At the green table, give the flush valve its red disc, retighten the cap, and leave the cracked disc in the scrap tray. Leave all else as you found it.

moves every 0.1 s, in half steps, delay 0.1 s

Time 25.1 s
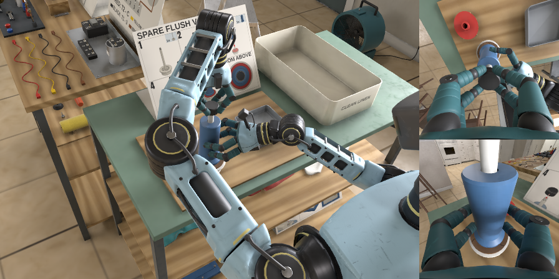C545 R502689435407536513513499599047t519469630i519533631m481531631r481470631e619694399 L500657435500600500593500537008t519512627i519488627m481484629r481516628e482623364

L502500500500360498500
L502500500500362498500m500525487r500474487
L502498500500362498500
L502498500500360500500
L502498500498360500500
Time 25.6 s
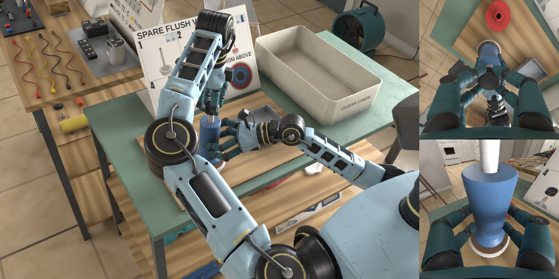C545 R502689435407536513513499599047t519469630i519533631m481531631r481470631e619694399 L500657435500600500521500598008t519513627i519488627m481484629r481516629e481622364

L504498501498360500500i500518491m500524487
L504498501500360498500
L504498501500360498500e502488499
L502500500500360498500
L502498500500362498500
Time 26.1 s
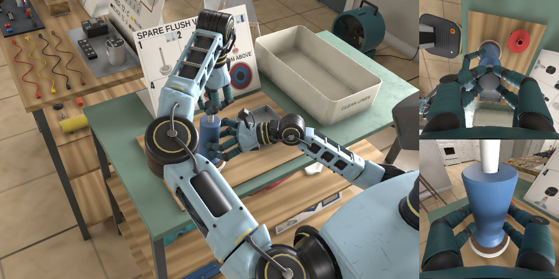C545 R502689435407536513513499599047t519469630i519533631m481531631r481470631e619694399 L500657435500600500430500571009t519513627i519488627m481485629r481517629e481621363

L501498502500362500500
L503498503499360498500
L504498501499360498500
L504498501500360498500
L502498500500366500500t500494498i500513494m500518492r500480491
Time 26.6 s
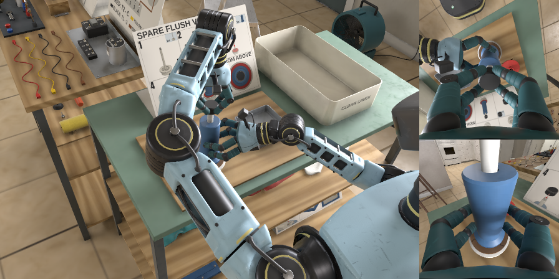C545 R502689435408536513513499599047t519469630i519533631m481531631r481470631e619694399 L500657435500600500402500481008t519513627i519488627m481485629r481517629e482619363

L501498502500392500500t500498499i500504498m500506497r500493497
L501498502500424498500t500501500i500499500m500499500r500501500
L502498500500462498500t500503500i500497500m500497500r500503500
L502500500500492498500t500505500i500495500m500496500r500504500
L502500500500532500500t500512502i500487502m500490501r500510501
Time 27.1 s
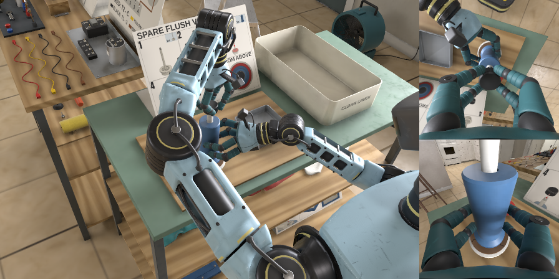C545 R501689435408536513513499599047t519469630i519533631m481531631r481470631e619694399 L500657435500600500429500429014t519516628i519486628m481482629r481520629e482618363

L502500500500568500500t499514503i500485503m500488502r500511502
L500500500500600500500t499510503i500489503m500491502r500512502
L500502502500620500500m500496501r500504501
L500502502500630500500r500499500
L500502502500634500500i500499500
